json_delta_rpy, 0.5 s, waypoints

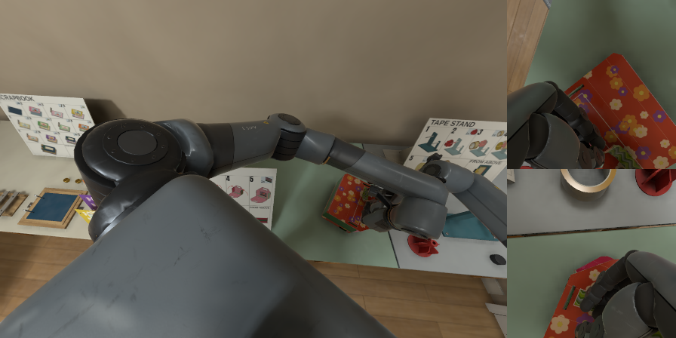R 609 -137 139, 10 74 -67, -10 -66 -74, 12, tips 17 32 124, 25 61 125, 6 61 124, -13 40 67. L 502 -149 179, 83 9 -55, 54 9 84, 0, tips 17 -39 123, 24 -52 124, 6 -53 124, -14 -43 57. Base. Head 40 60. Camera 102 44 742, 38 32 -87, 64 -77 0

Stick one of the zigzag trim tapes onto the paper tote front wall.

{"right": {"position": {"x": 2.0, "y": 18.4, "z": -18.4}, "rotation": {"roll": 0.0, "pitch": -0.1, "yaw": -0.1}, "thumb": {"thumb_x": 0.1, "thumb_y": -0.3, "thumb_z": 0.1}, "index": {"index_x": 0.0, "index_y": 0.2, "index_z": 0.1}, "middle": {"middle_x": 0.0, "middle_y": 0.2, "middle_z": 0.1}, "ring": {"ring_x": 0.0, "ring_y": 0.0, "ring_z": 0.5}}, "left": {"position": {"x": -0.3, "y": -0.7, "z": 0.3}, "thumb": {"thumb_x": 1.0, "thumb_y": -6.8, "thumb_z": -2.1}, "index": {"index_x": 0.1, "index_y": 3.9, "index_z": -1.3}, "middle": {"middle_x": 0.0, "middle_y": 2.5, "middle_z": -1.0}, "ring": {"ring_x": 0.1, "ring_y": -0.1, "ring_z": 0.0}}, "base": {"forward": -0.1, "left": 0.0, "turn_left": 0.0}, "head": {"pan": -0.1, "tilt": 0.0}}
